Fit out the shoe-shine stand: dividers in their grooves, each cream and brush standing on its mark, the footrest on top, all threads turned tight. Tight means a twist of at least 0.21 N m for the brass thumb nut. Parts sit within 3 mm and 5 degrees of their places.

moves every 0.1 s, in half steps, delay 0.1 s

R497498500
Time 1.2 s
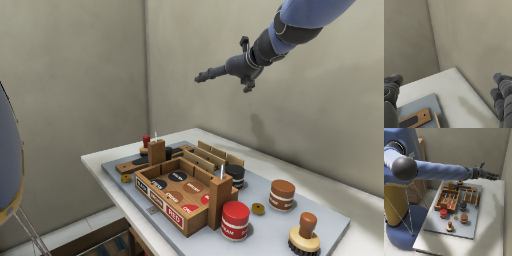C518 R526521442471544585596513526152t500408677i515590678m485590678e550434269

B496500500
B487500500
B473500501
B461500501
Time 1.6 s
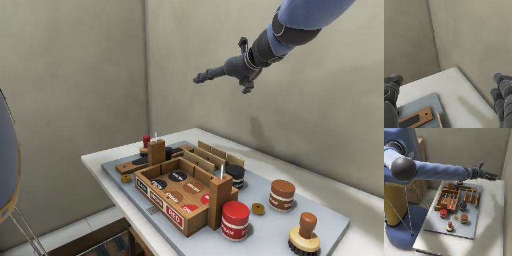C518 R522522439471544585596514526152t500408677i515590678m485590678e545434265

B451500501
B442500501
B437500501
B436500501
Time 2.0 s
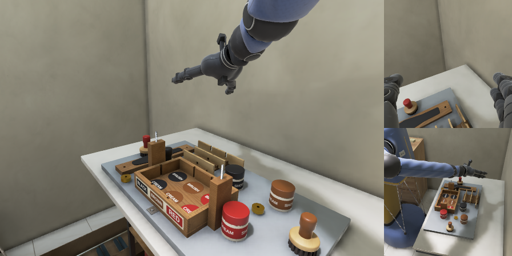C518 R502521425471544585596513526152t500408677i515590678m485590678e527434252

B438500501
B444500500
B450500500
B461500500
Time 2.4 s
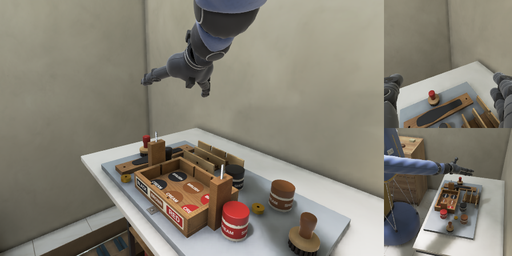C518 R483521411471544585596513526152t500408677i515590678m485590678e508435238

B473500500
B488500500
hold
hold
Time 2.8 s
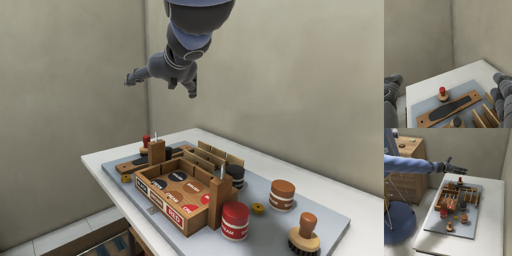C518 R478521407471544585596513526152t500408677i515590678m485590678e502435234

hold
hold
R493492498
hold
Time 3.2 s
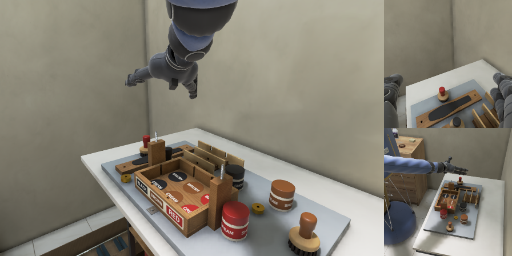C518 R477521406471544585596513526152t500408677i515590678m485590678e502434234

hold
hold
hold
hold
R497488500t500506500i500494500m500494500e501510492
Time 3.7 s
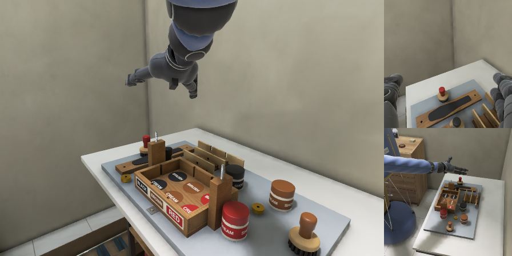C518 R478521407471544585596513526152t500408677i515590678m485590678e502434234

R497474500t500512500i500488500m500488500e501514482
R497454500t500511500i500489500m500489500e503526470
R496432501t500509499i500490499m500490499e502526466
R496412501t500507499i500490499m500490499
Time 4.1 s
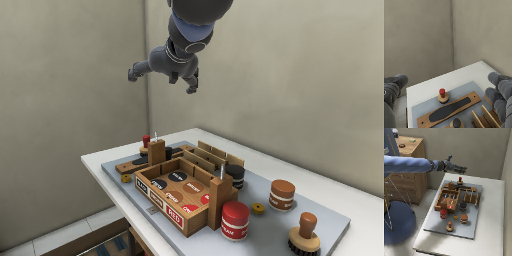C518 R478515407471544585596513526136t500420677i515578679m485578679e502438229

R496396501t500506500i500489500m500489500
R497388502t500506500i500488500m500488500
R496388501t500507500i500488500m500488500e479460481
R498390501498502501500t500508500i500488500m500488500e477458485
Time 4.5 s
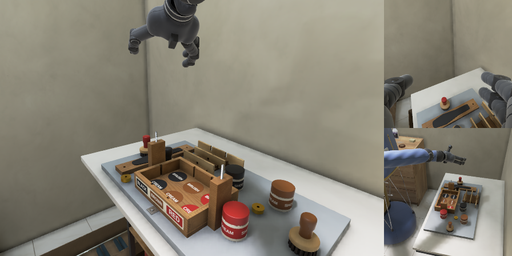C518 R478493407471544585596513526114t500428677i515564678m485564678e498431225

R500394503498506504500t500508500i500488500m500488500e478460487
R510432507491522512500t500508500i500488500m500488500
R521476515485540521500t500509500i500488500m500488500
R526514518482548526500t500510500i500488500m500488500
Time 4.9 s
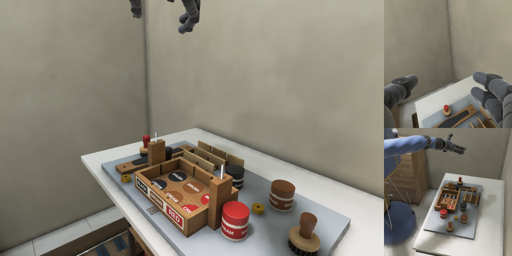C518 R480476408478546586597520515089t500438677i515550678m485550678e494422224

R529532519482550526500t500510500i500488500m500488500e493470535
R529540519481550524500t500509500i500488500m500488500e493466545
R527542517479552525500t500511500i500488500m500488500e493464555
R527542517479552525500t500512500i500490500m500490500e493464565
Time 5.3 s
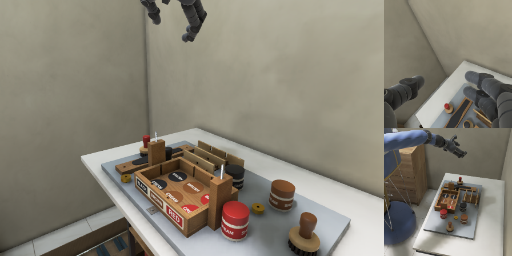C518 R487484411499556583589538476063t500450677i515535678m485535678e493415234

R529542519479552525500t500512500i500495500m500495500e490462574
R530542520479552525500t500512500i500497500m500497500e489462583
R529542519479550525500t500512500e488466588
R530540520479552525500t500504499i500495499m500495499e487468594
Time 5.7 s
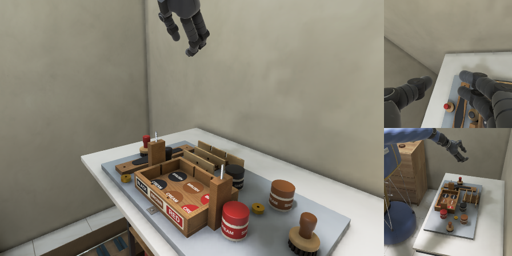C518 R495493415515569571565547441041t500465677i515528678m485528678e491407250

R530542520479552525500t500503500i500499500m500499500e487476601
R530542520479550525500t500504499i500498499m500498499e489484603
R530544520479550525500t500510498i500495499m500495499
R531542519479552525500t500501500i500501500m500501500
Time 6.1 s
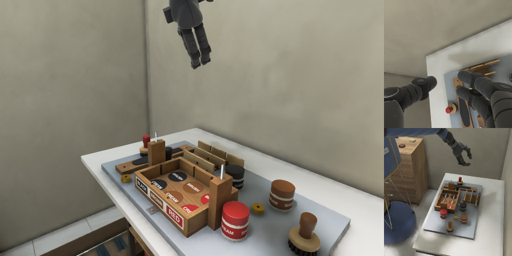C518 R502503418524582553529546416032t500471676i515525677m485525677e488403270

R533542521478550524500t500499501
R533542521478550524500
R531542522479550525500m500502501
R533544521479550525500e490532604
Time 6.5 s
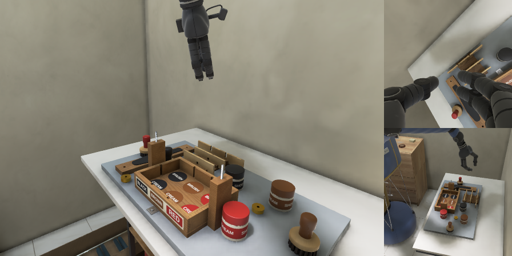C518 R509512422523593530488534407032t500472677i515526678m485526678e486407292

R534546520479550525500
R534552520481550524500
R536562518481550524500
R533578518481548524500
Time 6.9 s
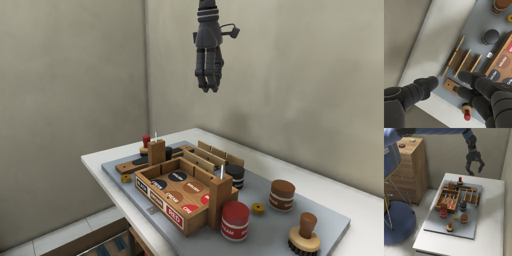C518 R517524426511599510449514415033t500472677i515526678m485527678e485417313

R530590518481544521500
R524598512486534515500
R516602508492522509500
R507604502495510504500
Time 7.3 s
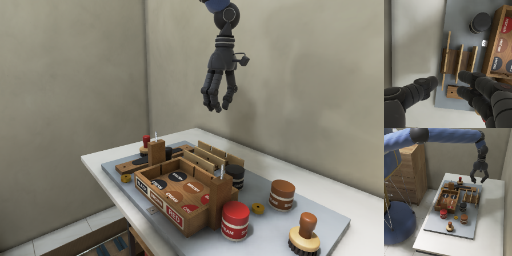C518 R523544428497600497426495433033t500472677i515526678m485527678e485435330

R500602500500504500500e514566522
R497588500
R497570500
R497548500
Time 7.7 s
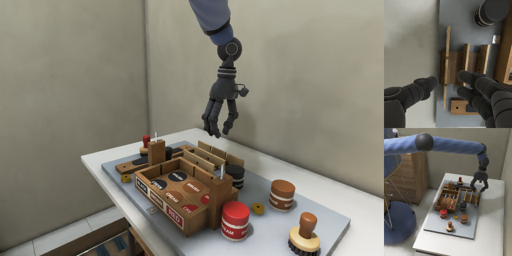C518 R523564429495600496424494435033t500472677i515526678m485527678e488446332

R496530501
R497510500
R497500500
hold
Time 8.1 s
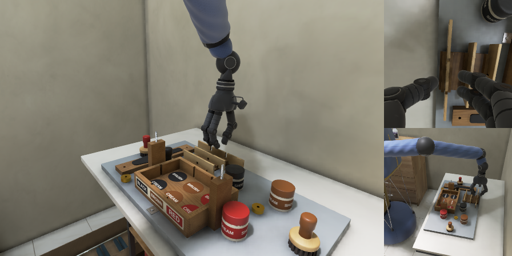C518 R523570429496600496424494435033t500472677i515526678m485527678e489449332

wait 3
R494496499
R494494499
hold
hold
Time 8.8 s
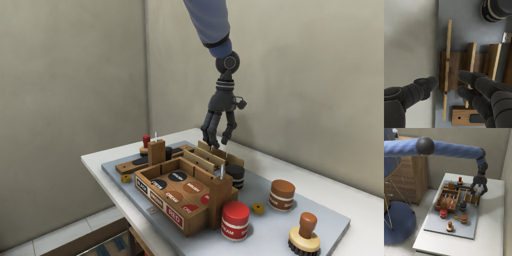C518 R523570429496600496424495435033t500472677i515526678m485527678e489449332

hold
R498506501497500500500t500505500i500496501m500494500
R500516500
R500530500497498500500t500505500i500496500m500494500
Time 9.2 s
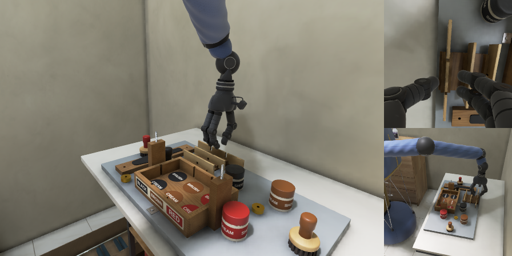C518 R523572429496600495424494435026t500475677i515524678m485523678e488450334

R500536500t500505500i500494500m500494500
R497532500t500505500i500494500m500494500
R497520500500500500500t500505500i500495500m500494500
R497508500t500505500i500494500m500494500
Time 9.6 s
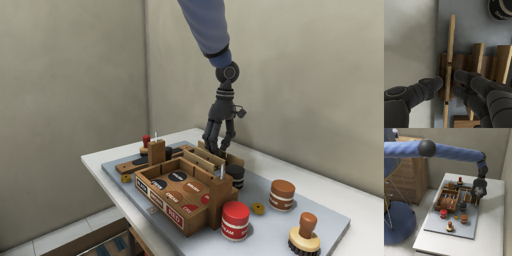C518 R524579429496600494425493435014t500481677i515518678m485517678e489454335

Rt500505500i500494500m500494500
Rt500505500i500494500m500494500
Rt500505500i500494500m500497500
Rt500502500i500494500m500499499
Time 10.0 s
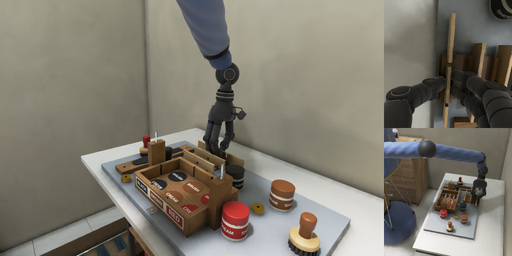C518 R523579429495600494425493435004t500486677i515512679m485513679e489455335

Rt500504498i500496498m500494497
Rt500511494i500491495m500488495
Rt500519491i500486493m500484494
Rt500520490i500485493m500484493
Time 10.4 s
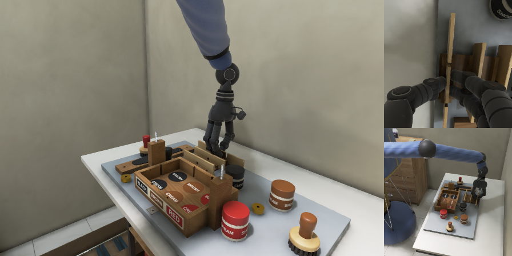C518 R523579429495600494425493435001t500487676i515511678m485510678e489455335

hold
hold
R497496500
R497488500
R497476500
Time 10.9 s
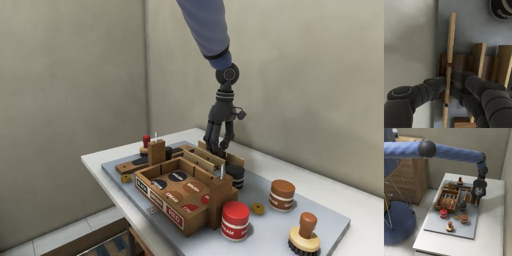C518 R523579429496600495425493435000t500488676i515510678m485510678e489454335

R497456500
R496438498
R496420488
R497416472
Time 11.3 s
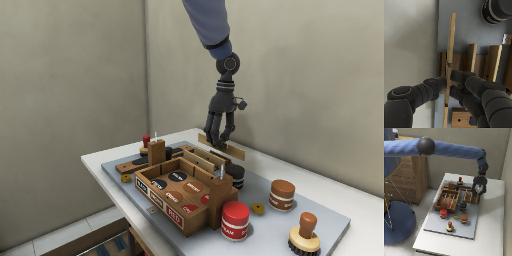C518 R523567428496600495425493435000t500488676i515510678m485510678e488447332

R497436442
R493470413e532466419
R488496399e539478407
R479506401e537488406
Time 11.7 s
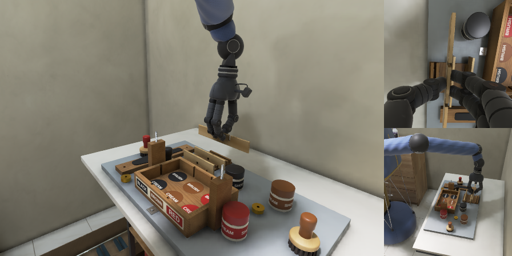C518 R522559412496600495425494435000t500488676i515510678m485510678e494438315

R465512404e535496410
R453512408e529496411
R443510415
R433510423
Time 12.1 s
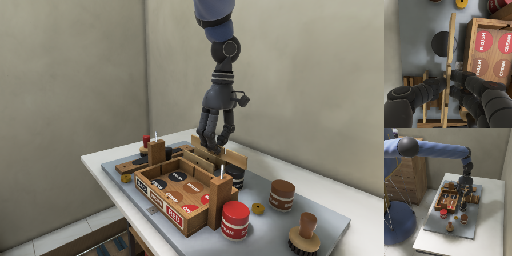C518 R514562392496600495425494435000t500488676i515510678m485510678e501436295

R425512428
R425512436e513504446
R433512445e509504458
R445512459e509508468
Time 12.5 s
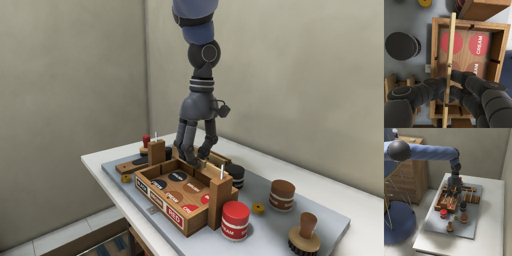C518 R499565378497600495425494435000t500488676i515510678m485510678e503435282

R460510472e507510480
R477506482
R490500493
hold
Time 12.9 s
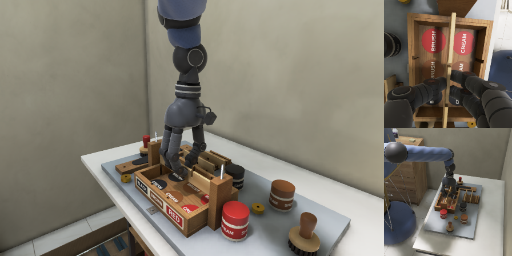C518 R494567374496600495425494435000t500488676i515510678m485510678e504436278

hold
R499502498500500503500i500485493m500486494
R498506497
R499508498
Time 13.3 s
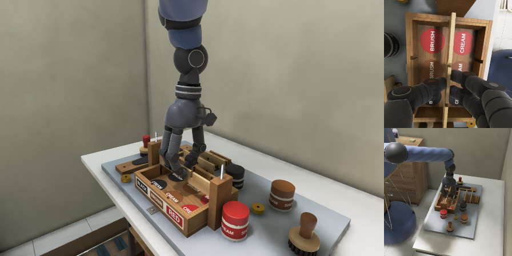C518 R494568373495600494425492435000t500488676i515510678m485510678e505437278

R497508500
R497508500
R497506500
hold
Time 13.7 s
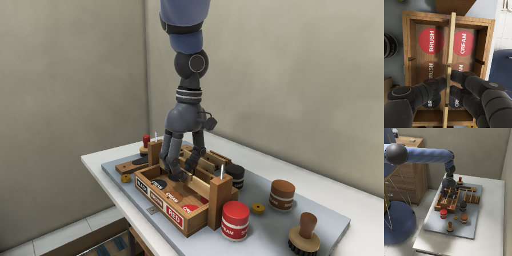C518 R494570373495600494425492435000t500488676i515510678m485510678e505438278

hold
hold
R498504501
R498514501
R498526501501500502500
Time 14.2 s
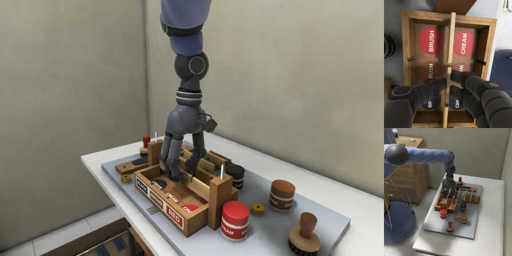C518 R494572373494600494425492435000t500488676i515510678m485510678e505440279

R498532501
R497526500
R497516500
R497506500
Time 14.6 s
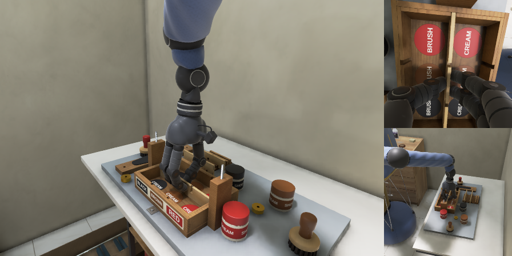C518 R494578373494600495425492435000t500488676i515510678m485510678e507444279

hold
hold
Rt500514493i500489495m500489496
R498500501t500505498i500496499m500496499
Rt500499500i500501500m500501500
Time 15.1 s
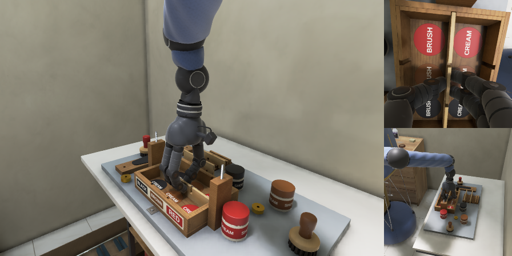C518 R494578373494600495425492435001t500487676i515511678m485510678e507444279

Rt500498500i500502500m500502500
R497500500t500497500i500503500m500503500
Rt500496500i500504500m500504500
Rt500487500i500512500m500513500
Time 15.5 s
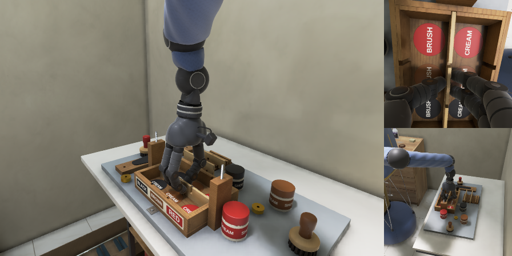C518 R494578373494600495425492435008t500484676i515514678m485514678e507444279

Ri500513500m500513500
hold
hold
hold
